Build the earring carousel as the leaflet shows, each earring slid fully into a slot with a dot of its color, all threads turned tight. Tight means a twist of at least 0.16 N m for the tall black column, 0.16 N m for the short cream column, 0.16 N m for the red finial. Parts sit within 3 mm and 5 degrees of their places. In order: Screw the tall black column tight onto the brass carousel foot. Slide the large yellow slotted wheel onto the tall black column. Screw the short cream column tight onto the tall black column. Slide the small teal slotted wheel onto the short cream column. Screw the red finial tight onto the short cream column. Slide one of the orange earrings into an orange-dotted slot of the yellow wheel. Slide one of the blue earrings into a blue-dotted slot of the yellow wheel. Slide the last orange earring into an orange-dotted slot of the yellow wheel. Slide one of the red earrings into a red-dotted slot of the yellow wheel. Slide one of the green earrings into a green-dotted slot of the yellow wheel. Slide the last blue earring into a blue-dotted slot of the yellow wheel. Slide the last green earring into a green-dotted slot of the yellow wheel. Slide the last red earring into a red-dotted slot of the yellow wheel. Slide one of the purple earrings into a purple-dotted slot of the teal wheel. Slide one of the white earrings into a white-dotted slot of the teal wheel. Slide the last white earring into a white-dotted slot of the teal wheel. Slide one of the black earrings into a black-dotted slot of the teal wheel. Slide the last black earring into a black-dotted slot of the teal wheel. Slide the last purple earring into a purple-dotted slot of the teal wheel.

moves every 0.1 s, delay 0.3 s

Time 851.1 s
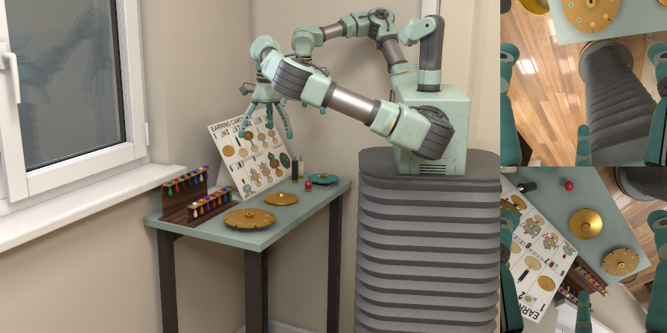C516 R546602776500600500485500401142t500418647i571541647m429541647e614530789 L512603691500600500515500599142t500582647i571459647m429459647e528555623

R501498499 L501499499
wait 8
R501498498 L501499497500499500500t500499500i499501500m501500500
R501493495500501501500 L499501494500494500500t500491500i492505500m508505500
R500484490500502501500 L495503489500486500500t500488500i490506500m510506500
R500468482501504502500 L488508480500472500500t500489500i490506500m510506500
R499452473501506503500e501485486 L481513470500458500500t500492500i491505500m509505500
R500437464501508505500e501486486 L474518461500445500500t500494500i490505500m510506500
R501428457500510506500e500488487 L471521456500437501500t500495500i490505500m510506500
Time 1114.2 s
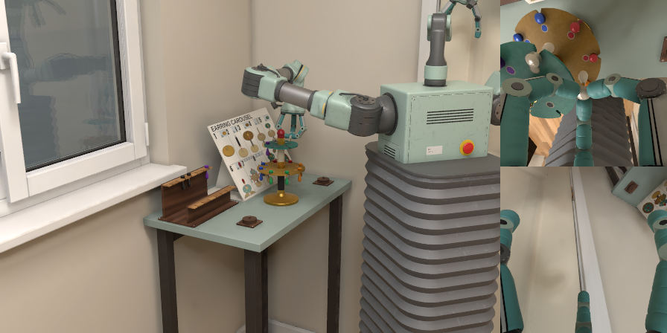C516 R663531745490591541416470545142t500418647i571541647m429541647e730511718 L535631779491598485519516597010t500513632i512493632m489494632e505572727

L494501491
L496500494
hold
hold
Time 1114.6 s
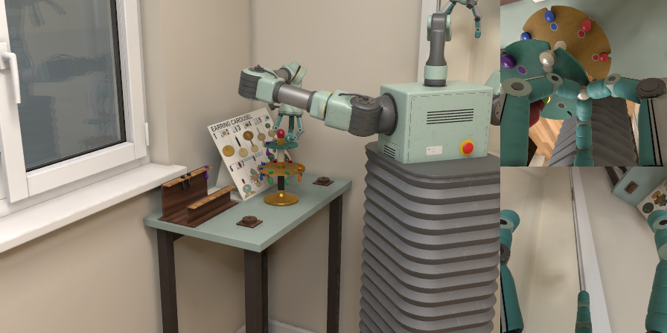C516 R662531745490591541416470545142t500418647i571541647m429541647e730511718 L532631776491599485519516597010t500513632i512493632m489494632e503572723

L501499498i493506495m508503495
hold
hold
hold
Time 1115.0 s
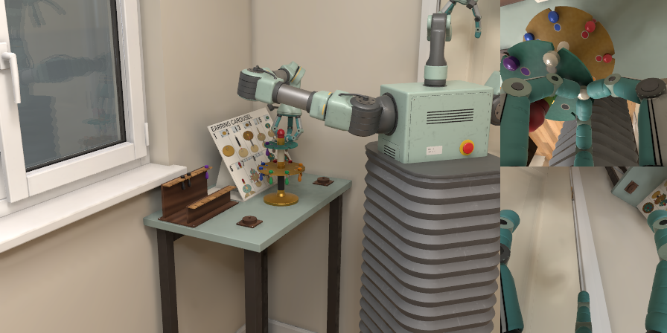C516 R663531745490591541416470545142t500418647i571541647m429541647e730511718 L532632775491598485519516597009t500513632i512494632m489494632e502573723

hold
L500500498
hold
hold
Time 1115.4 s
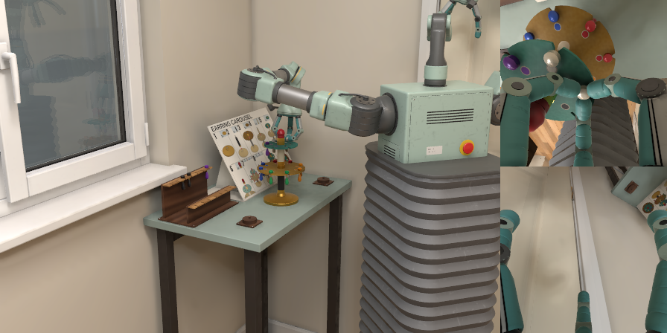C516 R663531745490591541416470545142t500418647i571541647m429541647e730511718 L532632775491598485519516597009t500513632i512494632m490494631e502573722

hold
Lt500496498i494503496m505503497
Lt500499499i498501499m502501499
Lt500501500i501500500m499500500
Lt500502500i502499500m498499500
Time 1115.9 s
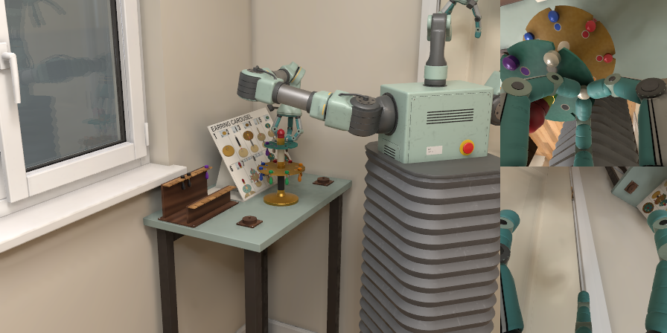C516 R663531745490591541416470545142t500418647i571541647m429541647e730511718 L532632775491598485519516597009t500513632i512494632m490494631e502573722

Lt500503500i503499500m497498500
Lt500504500i504498500m496497500
Lt500508500i506496500m494496500
L501498500m494497500
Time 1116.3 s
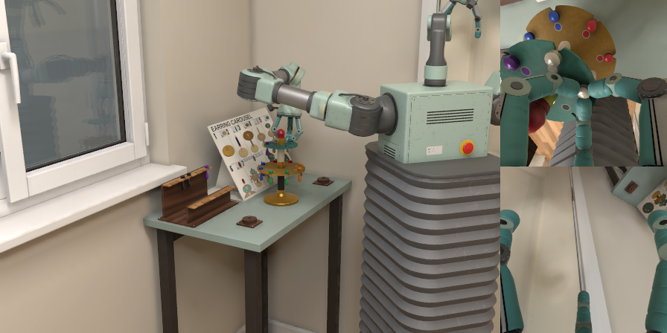C516 R662531745490591541416470545142t500418647i571541647m429541647e730511718 L532632775491598485519516597013t500515632i513494632m488493632e502573722

Lt500504501m496498501
hold
hold
L502494501
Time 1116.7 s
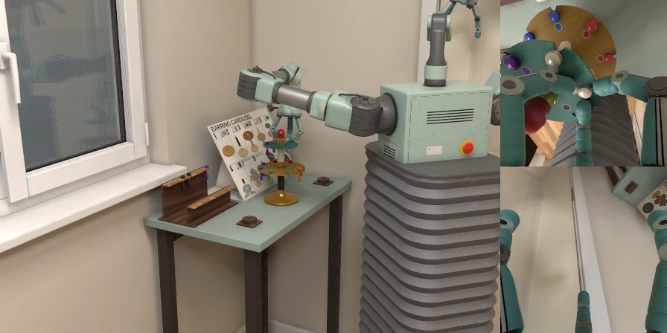C516 R662531745490591541416470545142t500418647i571541647m429541647e730511718 L531632775491598485519516597026t500522632i519490632m482490632e502573722

L502489503500499500500i500499500
L497484509501491501500
L489482512502482502500
L471484509504467503500
L453487501506454504500
